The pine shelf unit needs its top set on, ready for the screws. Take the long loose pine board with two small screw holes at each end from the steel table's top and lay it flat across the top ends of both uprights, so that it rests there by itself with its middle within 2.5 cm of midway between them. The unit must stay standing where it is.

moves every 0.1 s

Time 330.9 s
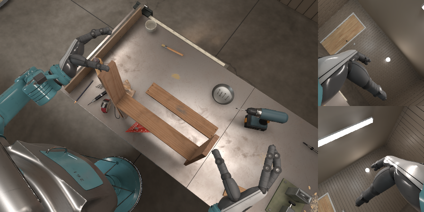C573 R550631268495493600591459502096t515488623i521606624m504606625e526711187 L465648342599489503504504400096t515512623i521394624m504394625e383711342

hold
Rm500498500
Ri498500500m500481499
Ri496500500m500456485
Ri495500500m501445462
Rm502458456
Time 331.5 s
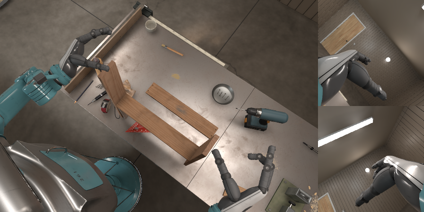C573 R550631268495493600591459502081t515488623i518606624m504562610e526711187 L465648342599489503504504400096t515512623i521394624m504394625e383711342

Ri498500500m502482468
Rm501496487
Rm500499494
Rm500500496
Lm500502500
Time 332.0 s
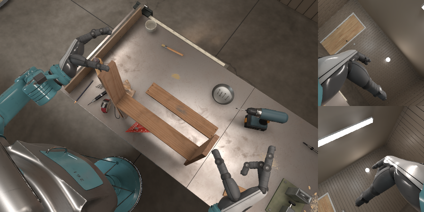C573 R550631268495493600591459502072t515488623i516605624m506544576e526711187 L465648342599489503504504400096t515512623i521394624m504394625e383711342

Rm500500498 Li498500500m500519499
Li496500500m500544485
Li495500500m501555462
Lm502541456
Li498500500
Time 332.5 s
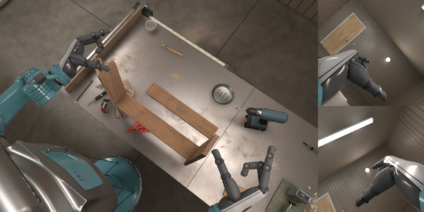C573 R550631268495493600591459502072t515488623i516605624m506544574e526711187 L465648342599489503504504400072t515512623i516396624m505454585e383711342

hold
Lm501502493
Lm500500495
R500501506499501498500 L502501502502500501500
R500502515497502494500 L505504504505500502500
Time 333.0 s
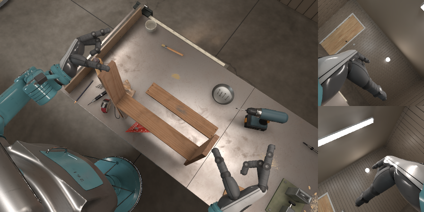C573 R550632269496494600590457501072t515488623i516605624m506544574e526710187 L466649342599489503504506400072t515512623i516395624m506456575e382711343

R501503527494502490500 L508507507508500503500
R502504535492503486500 L511510510511499503500
R503506540492503484500 L513511512513500504500
R503509541492503483500 L514512513514500505500
R504511540493502482500 L513512514514501505500e484496504
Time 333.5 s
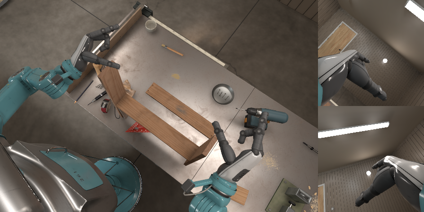C573 R551635288501508600576435504072t515488623i516605624m506544574e531705192 L472654348600497502503527404072t515512623i516395624m506456575e376712343

R505512539493500482500 L512513514514501505500e484495505
R506513538493499482500e505498519 L511513514514502505500
R506515536493499482500e503501522 L511512515514502506500
R506516534493499482500e502502521 L511511516514503506500
R507517532493499482500e502499518 L511511516513503506500
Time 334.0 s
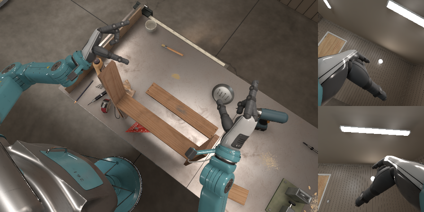C573 R553642306504518598553416513072t515488623i516605624m506544574e533704203 L478660355600506499496548412072t515512623i516395624m506456575e369709346

R507517530493498482500e504493512 L511512516513504507500
R508518527493498483500e507485504 L511511516513504507500
R508520524493499483500e510478499 L511512516512504508500
R508520522493499482500e510474497 L511513515512504508500
R508520520492498482500 L512513515512504509500
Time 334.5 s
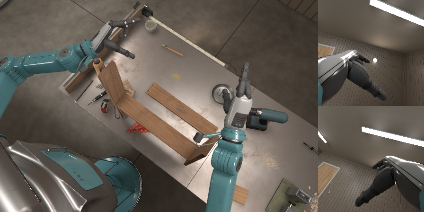C573 R557654321509528595520406526072t515488623i516605624m506544574e537696206 L484668364597522495481566428072t515512623i516395624m506456575e365702349

R508520518490498483500 L513514514511504509500
R507521515488499485500 L513514514510504510500
R507521513487500486500 L513515513510503511500
R505520512486501487500 L512515512509502512500
R504520510485503489500 L511516510508502513500
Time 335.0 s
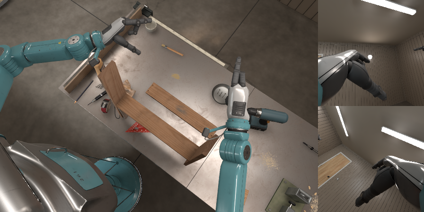C573 R560663328517542589497410544072t515488623i516605624m506544574e541678206 L490676370592540495465572440072t515512623i516395624m506456575e367691353

R502519509483504491500 L509515509507501514500
R501519508482506492500 L508515508507500514500
R500517505483507494500 L507515506506499514500
R498518503483508496500 L506516505504498515500
R499516500482508499500 L505515505503497515500
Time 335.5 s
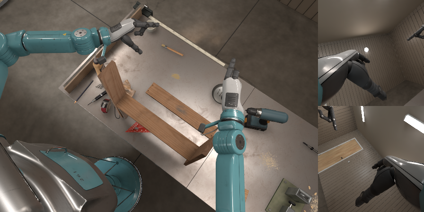C573 R562674331533563571492428568072t515488623i516605624m506544574e541665209 L493685374579561500448567448072t515512623i516395624m506456575e371675356

R499516497482508500500e498483505 L503514504502497515500e511463500
R499515494482508502500e497478508 L501514504501496516500
R500516492483509505500e496476508 L500513504500496516500
R503515490484509507500e496480507 L499513504499496515500
R505518488485508509500 L498514504498496515500
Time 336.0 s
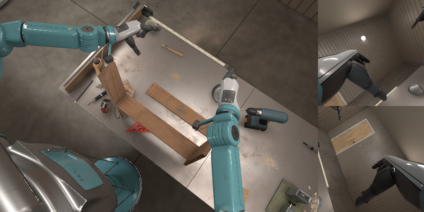C573 R562683326538582542506452588072t515488623i516606624m506544574e539655212 L493693377559580505435552444072t515512623i516395624m506456575e377658355

R507519488487508512500 L498515504497496515500
R509520489488508513500 L498515506496495514500
R511522490490509514500 L498517507494495513500
R512523491492509515500 L498519507492495512500
R513525492494510516500 L500521508490495510500
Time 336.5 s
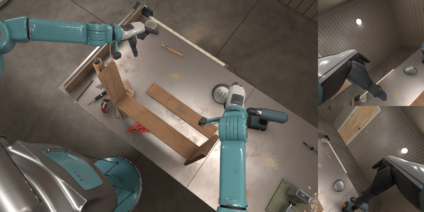C573 R567696319519597518531477592072t515488623i516606624m506544574e539654216 L491703380537593499430527434072t515512623i516395624m506456575e386648351

R513526494495510516500 L502523509489495508500
R514528496496511515500 L504527509487495506500
R515530497496511515500 L506529508486495504500
R516533497497512514500 L509533507486494502500
R517535497499513514500 L512535506487494499500e520530497
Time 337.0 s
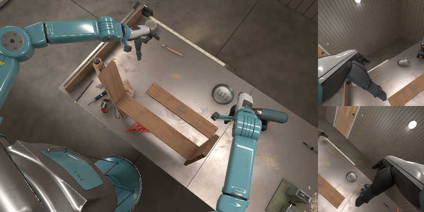C573 R574712317494599509553495585072t515488623i516606624m506544574e539660223 L494718384531593479436504424072t515512623i516395624m506456575e395658350

R517539496500513513500 L514537502488494498500
R518543495500514513500 L514536500489493497500
R516542494501512511500 L513533498491494497500
R513535494501510508500 L511527498494495497500
R509523495501507505500 L507517498496497498500
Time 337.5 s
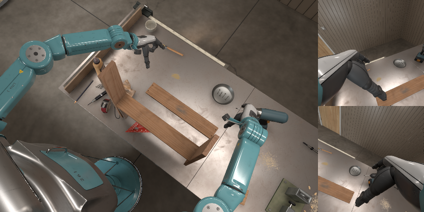C573 R581731315477596513569507572072t515488623i516606624m506544574e538671230 L501734383538587468443494418072t515512623i516395624m506456575e404674347

R504510498
L500501500
hold
hold
R500500500
R500502500 L500502500
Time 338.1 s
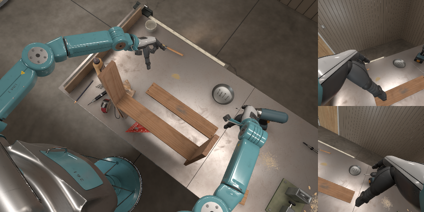C573 R582733314476596514570507571072t515488623i516606624m506544574e538673230 L501735383538586467444494418072t515512623i516395624m506456575e405676347

R500506500e500508500 L500506500e498510501
R500510500e500515500 L500510500e497518502
R500515500e500519499 L500515500e496523502
R500517500e501521500 L501517500e497525502
R500522500e501525500 L500522500e497529502
